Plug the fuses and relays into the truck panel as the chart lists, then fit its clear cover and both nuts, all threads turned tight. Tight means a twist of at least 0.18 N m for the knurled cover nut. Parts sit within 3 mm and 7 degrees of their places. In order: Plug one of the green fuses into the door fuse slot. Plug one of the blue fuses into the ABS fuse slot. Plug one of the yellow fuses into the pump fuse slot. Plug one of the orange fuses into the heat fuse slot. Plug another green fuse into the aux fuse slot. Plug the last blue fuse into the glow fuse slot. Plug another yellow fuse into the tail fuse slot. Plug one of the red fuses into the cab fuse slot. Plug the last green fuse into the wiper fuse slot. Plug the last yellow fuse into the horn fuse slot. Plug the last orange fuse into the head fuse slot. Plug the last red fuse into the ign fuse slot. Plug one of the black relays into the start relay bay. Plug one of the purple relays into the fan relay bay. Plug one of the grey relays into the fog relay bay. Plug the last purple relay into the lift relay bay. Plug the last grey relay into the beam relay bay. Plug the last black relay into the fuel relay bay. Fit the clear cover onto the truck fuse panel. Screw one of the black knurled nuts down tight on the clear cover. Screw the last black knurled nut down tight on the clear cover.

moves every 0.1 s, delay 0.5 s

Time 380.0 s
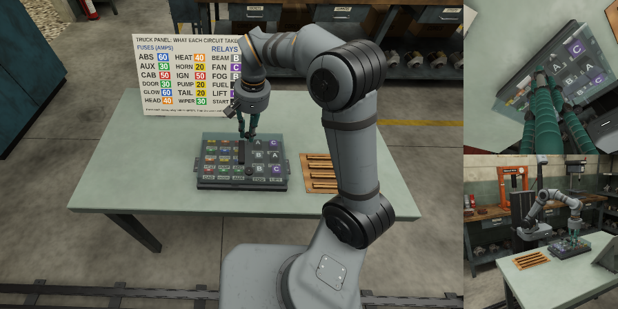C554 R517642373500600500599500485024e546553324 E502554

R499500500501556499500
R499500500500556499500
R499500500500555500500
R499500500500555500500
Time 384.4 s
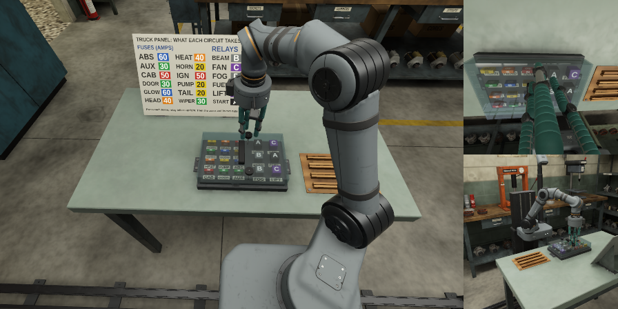C554 R516638373500600500566500575037e546552323 E502554

R500500500500445500500
R500501500500450500500
R500502500500460500500
R500506500500474500500
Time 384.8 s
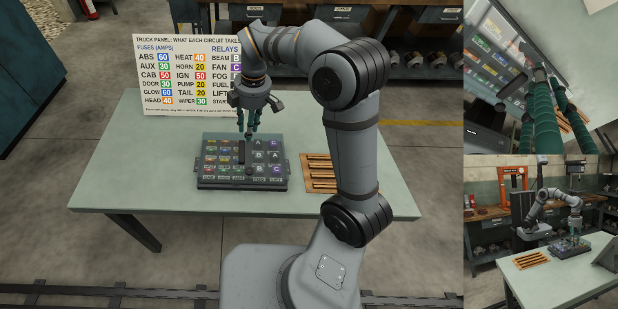C554 R516638373500600501489499599037e546552323 E502554

R500510500500489500500
R500510500500498500484
R500506500
hold
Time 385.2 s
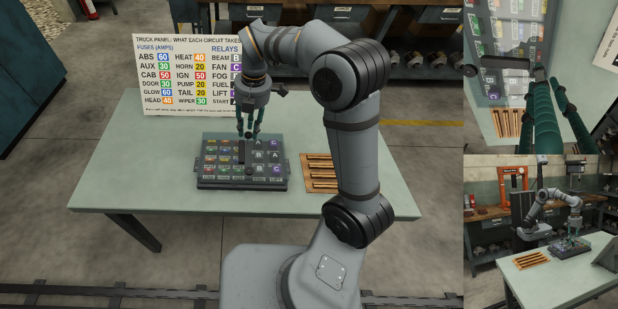C554 R516638373500600500421500562037e546552324 E502554

hold
hold
hold
R499499500500506500490
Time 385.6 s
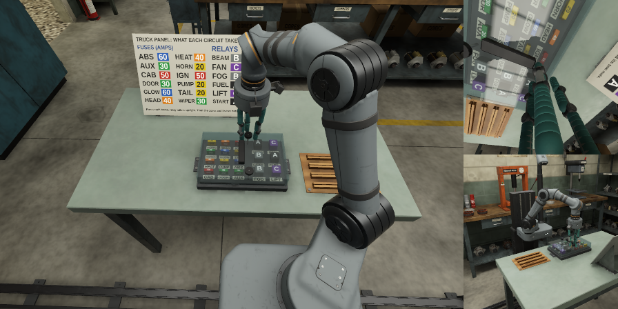C554 R516641373500600500409500542037e546553324 E502554

R499499500500519500490
R499499500500533500490
R499500500500546500500
R499500500500553500500
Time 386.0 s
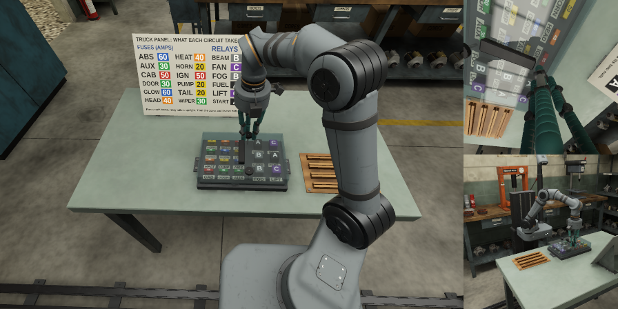C554 R517642373500600500409500542025e546553324 E502554

R499500500500555500500e501502500
R499500500500556500500
R499500500500556500500
R499500500500555500500
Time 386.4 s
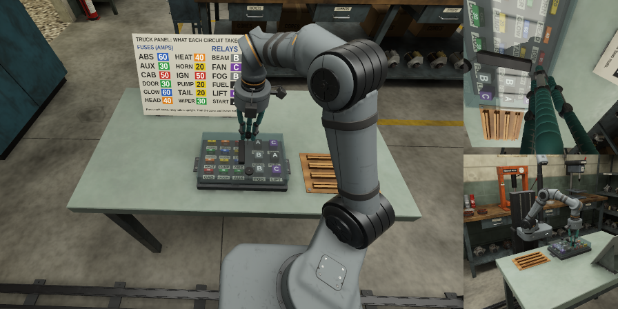C554 R517642373500600500424500565024e546553324 E502554

R499500500501555500500
R499500500501556500500
R499500500500556500500e501503500
R499500500500556500500
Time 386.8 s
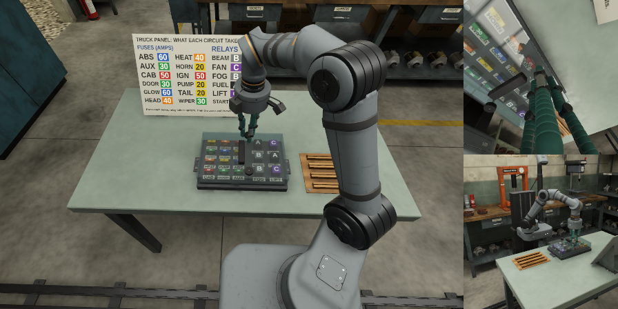C554 R516642373500600500494500600024e546553324 E502554

R499500500500556500500
R499500500501556500500
R499500500501555500500
R499500500500555500500
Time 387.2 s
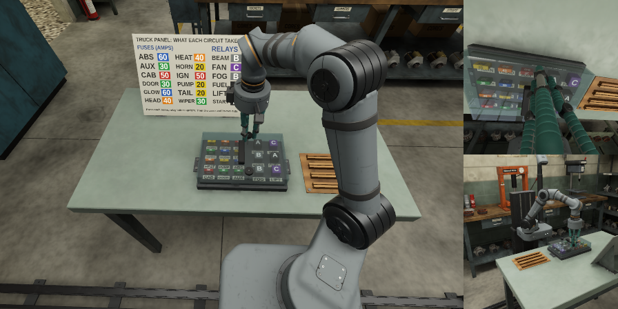C554 R517642373500600500570500571024e546553324 E502554

R499500500500556500500
R499500500501556500500
R499500500501556500500e501502499
R499500500500556500500
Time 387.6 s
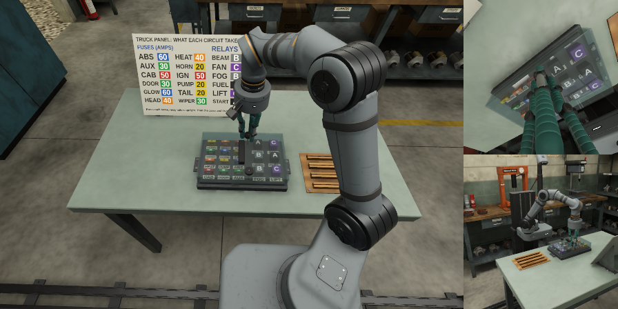C554 R517642373500600500600500496024e546553324 E502554

R499500500500555500500
R499500500501555500500
R499500500501556500500
R499500500500556500500
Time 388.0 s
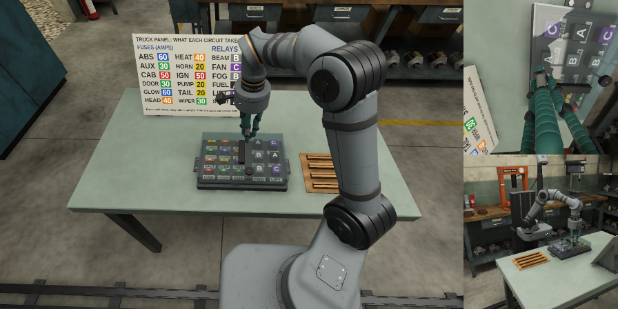C554 R517642373500600500564500423024e546553324 E502554

R499500500500556500500e501503500
R499500500500550500500
R499500500500540500500
R499500500500526500500
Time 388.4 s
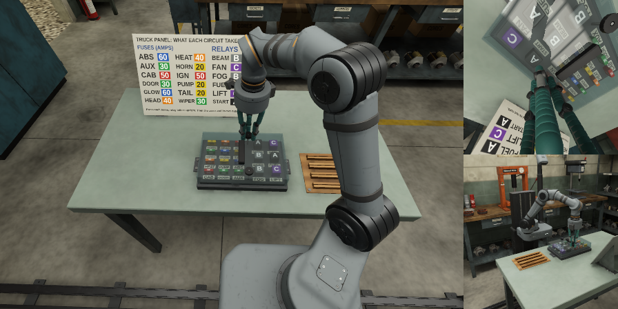C554 R517642373500600500487500401024e546554324 E502554

R499500500500512500500
hold
hold
R499500500500499500513
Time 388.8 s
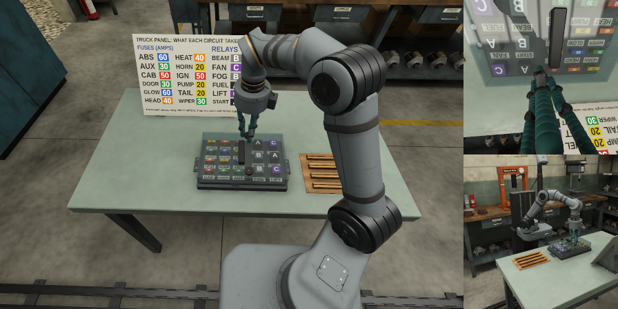C554 R516642373500600500419500441024e546555324 E502554

hold
hold
hold
R501500500
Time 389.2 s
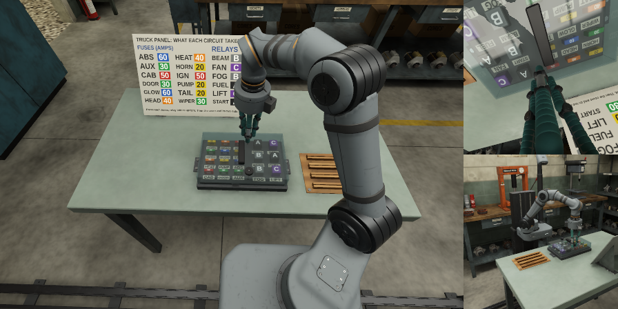C554 R517642373500600500407500462024e547555324 E502554

R500495500500497500500
R500489500500493500500
R500489500500484500500
R500494500500473499500
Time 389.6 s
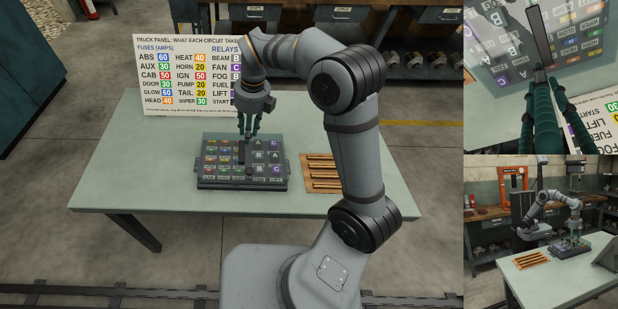C554 R516642373500600500408500461037e547555324 E502554

R500498500500461499500
R500500500500451500500
R501500500500447500500
R501500500500446500500
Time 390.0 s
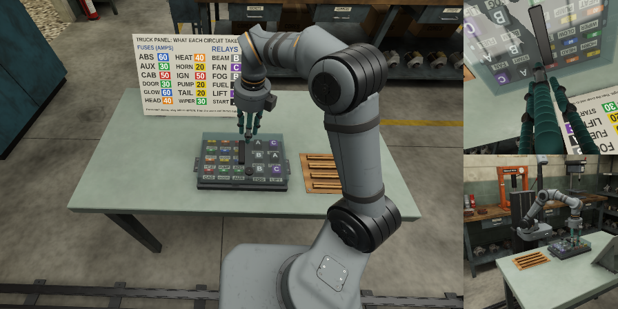C554 R516640373500600500410500457037e547554324 E502554

R500500500500445500500
R500500500499445500500
R500500500499446500500
R500501499499446499500e501503499
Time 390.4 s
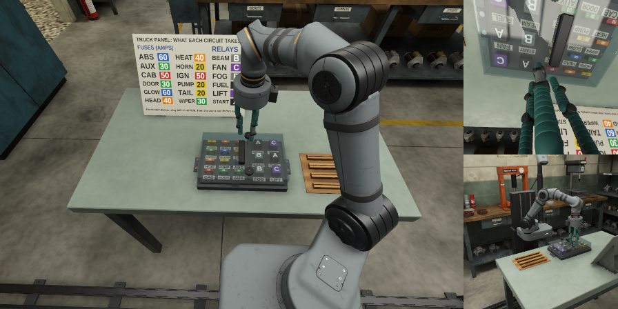C554 R516638372500600500446500416037e547553323 E502554

R502501499500446499500
R501501500500446499500
R501501500500446500500
R500499500499445501500
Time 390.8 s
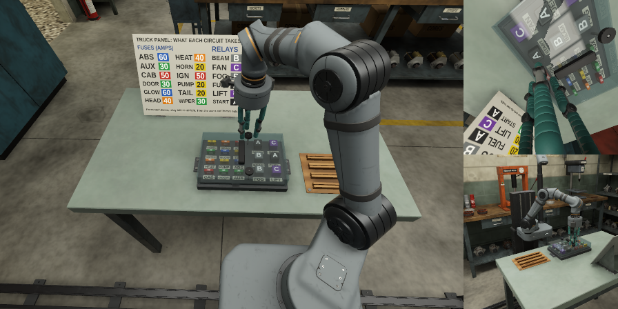C554 R516638373500600500524500403037e546553324 E502554

R500499500499445500500
R499500501500446500500
R500501500500446500500
R501500500500446500500
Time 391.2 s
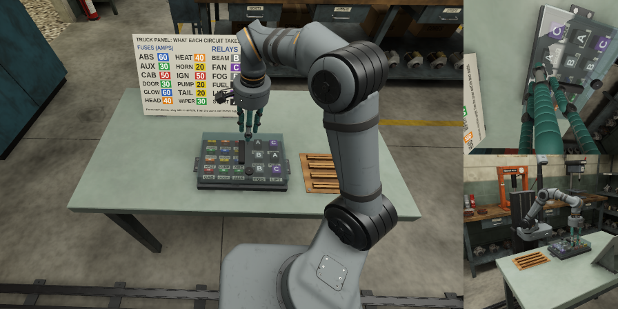C554 R516638373501600500587499450037e546553324 E502554

R500500500500446500500
R500500500500446499500
R502500497499446499500
R502500497499446500500
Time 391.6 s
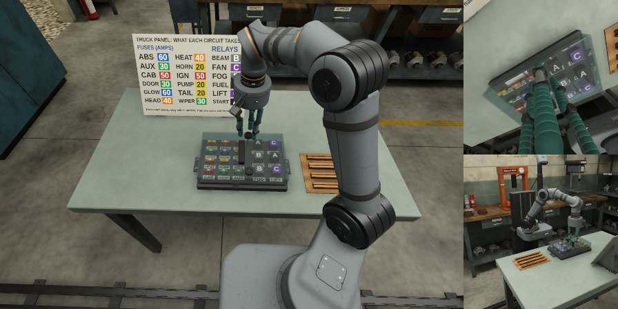C554 R516638373500600500596500529037e546552323 E502554

R501500499500445500500e501503501
R499500500500445499500
R500500500500446499500
R500500500500448500500
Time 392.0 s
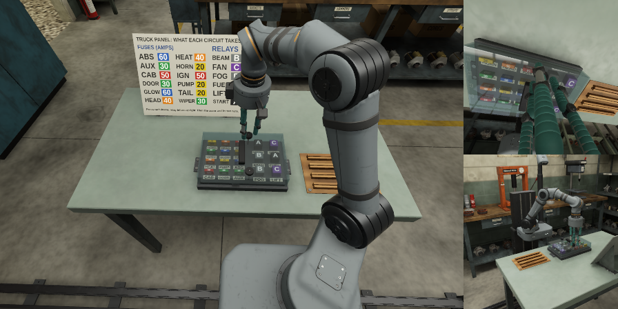C554 R516638373500600501545499589037e546552323 E502554

R500502500499456500500
R500504500500467500500
R500508500500482500500
R500511500500494500484
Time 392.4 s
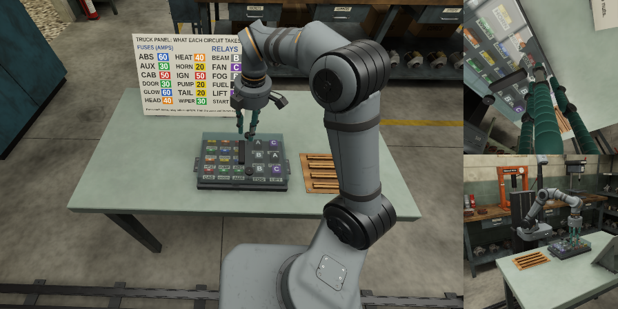C554 R516638372500600500466500594037e546552323 E502554

R500508500
R500503500
hold
hold
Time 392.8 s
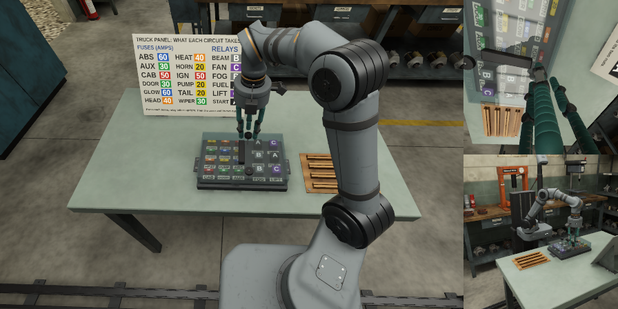C554 R516639373500600500416500554037e546552324 E502554

hold
R499500500500502500490
R499500500500513500490
R499500500500527500490
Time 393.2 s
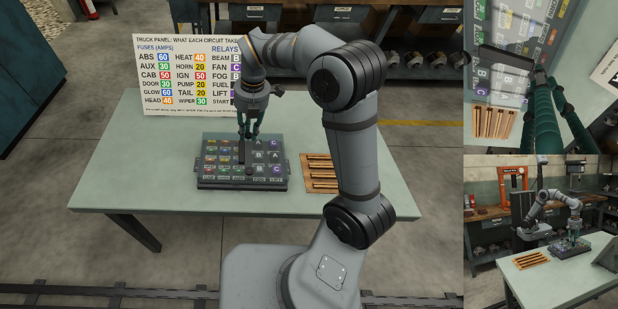C554 R516642373500600500413500549027e546553324 E502554

R499500500500542500500
R499500500500553500500
R499500500500557500500e501503500
R499500500500558500500
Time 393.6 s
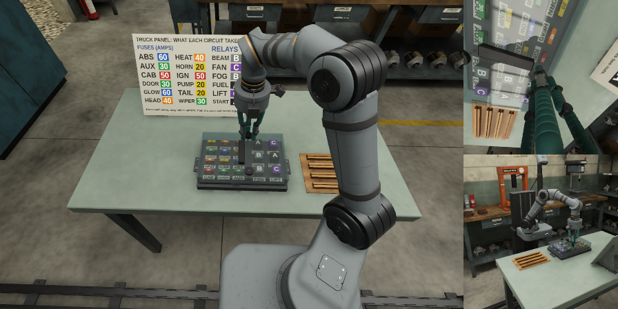C554 R517642373500600500413500550025e546553324 E502554

R499500500501558500500
R499500500501558500500
R499500500500558500500
R499500500500558500500
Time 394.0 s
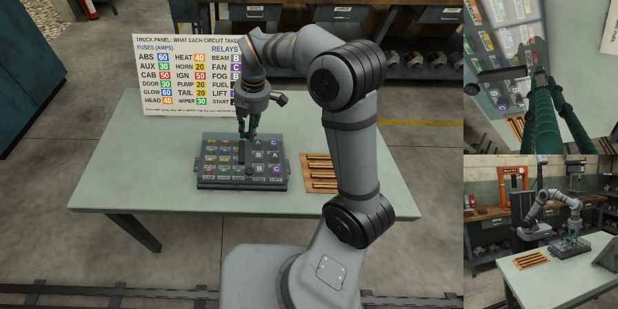C554 R517642373500600500455500589024e546553324 E502554

R499501500501558500500
R499501500501558500500e501503500
R499501500501558500500
R499501500501558500500
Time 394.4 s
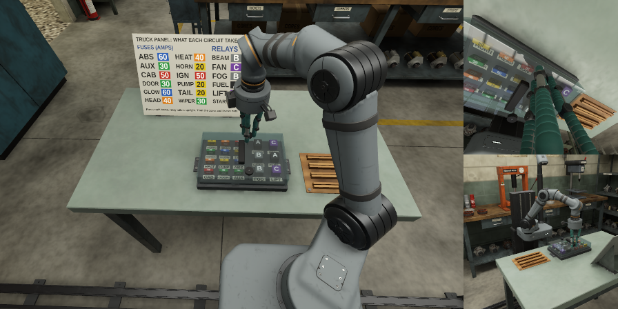C554 R517642373500600500538500592024e546553324 E502554

R499501500501558500500
R499501500501558500500
R499501500501558500500
R499501500501559500500
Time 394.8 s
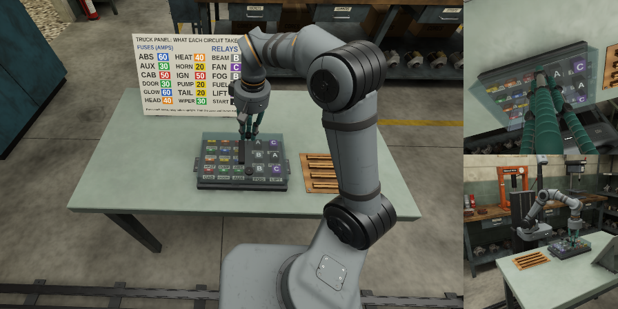C554 R517642373500600500595500530024e546554324 E502554

R499501500501559500500
R499501500501557500500
R499501500500549500500e501504500
R499501500500538500500
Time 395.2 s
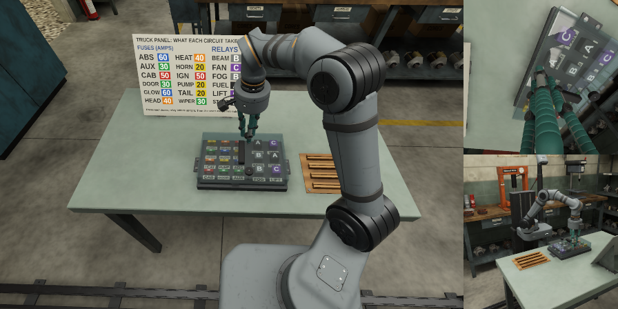C554 R517642373500600500585500447024e546554325 E502554

R499501500501522500500
R499501500500509500500
hold
R499501500
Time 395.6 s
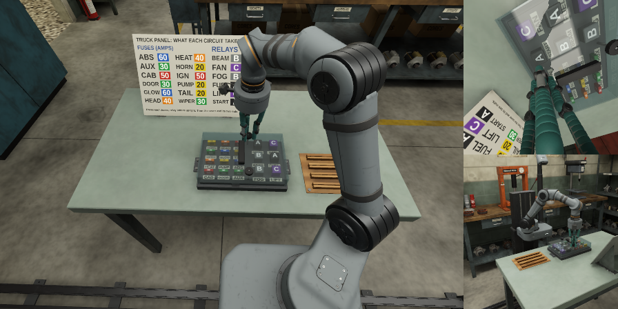C554 R517642373500600500518500402024e546554324 E502554

R499501500500503500500
R499501500500509500500
R499501500500517500500
R499501500500521500500
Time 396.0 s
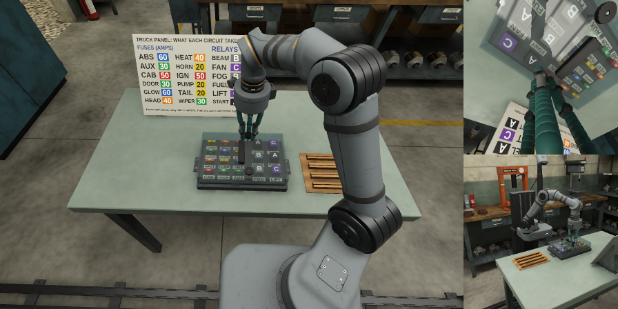C554 R517642373501600500484500401024e546555324 E502554

R499501500500520500500
R499501500500513500500
hold
R499501500500502500500
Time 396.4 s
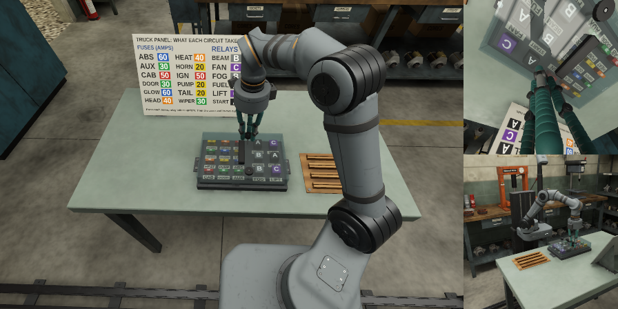C554 R516642373500600500479500402024e546555324 E502554

hold
R499501500500501500513
hold
hold
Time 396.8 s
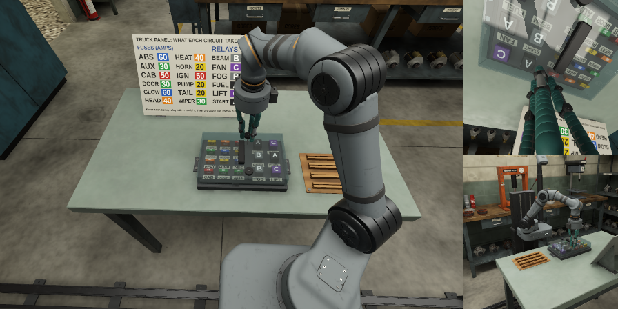C554 R517642373500600500455500410024e546555324 E502554

hold
R500501500
R500495500
R500487499
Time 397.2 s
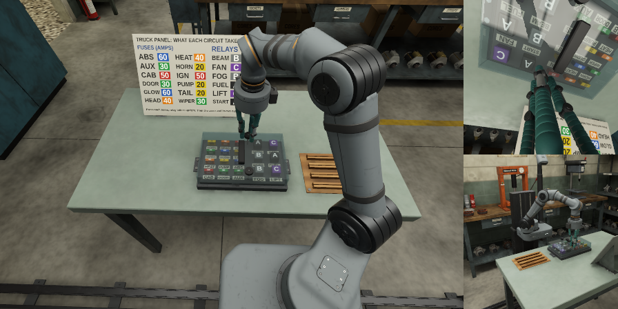C554 R516642373500600500454500411027e546555324 E502554

R503474499
R508463498500500500533
R518459495
R528461492
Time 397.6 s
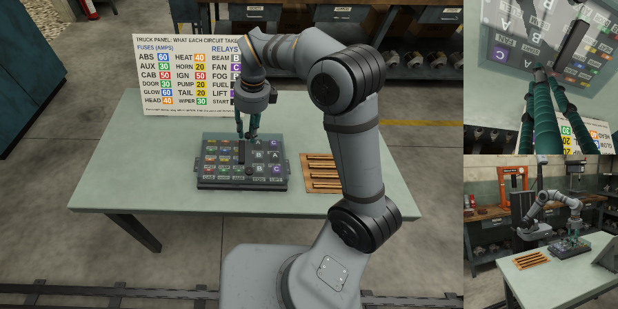C554 R516642373500600500454500411037e546555324 E502554

R533471490
R532483490
R523496493
R513503496
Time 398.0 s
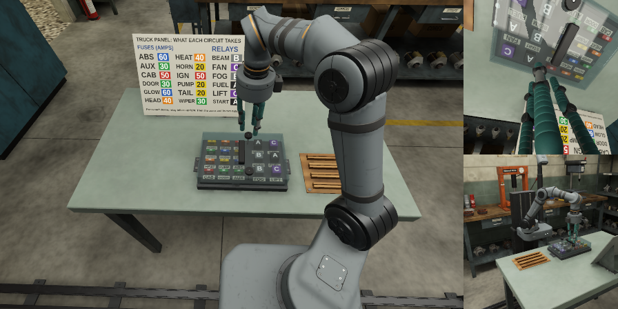C554 R519629372500600500454500411040e548552322 E502554

R505504498
hold
hold
hold
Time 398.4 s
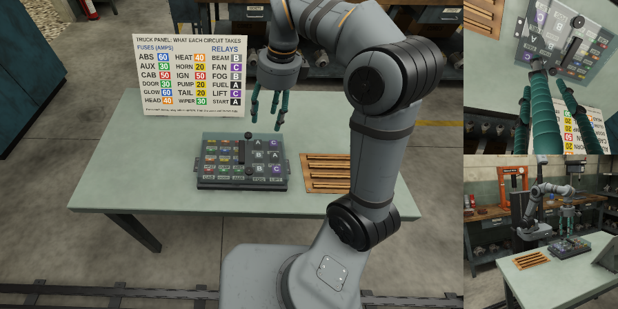C554 R531618368500600501454501411071e556547315 E502554

hold
hold
hold
hold
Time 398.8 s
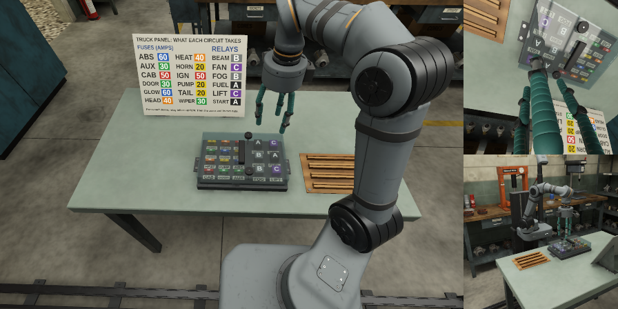C554 R534620367500600500454500411071e558546314 E502554

hold
hold
hold
hold
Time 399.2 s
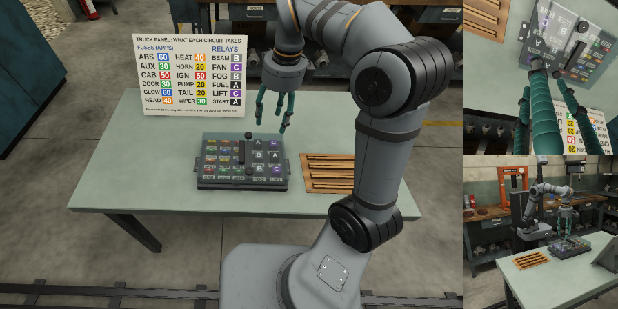C554 R534620367500600500454500411071e558547314 E502554

hold
hold
hold
hold
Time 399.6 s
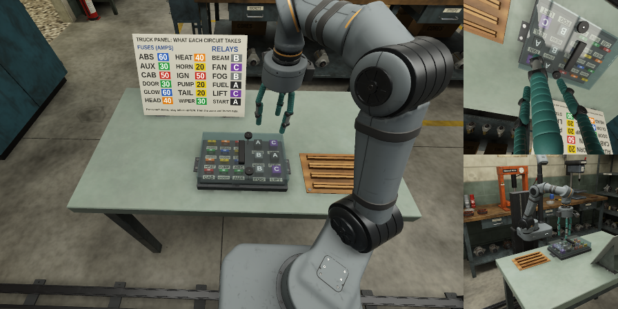C554 R534620367500600500454500411071e558547314 E502554

done
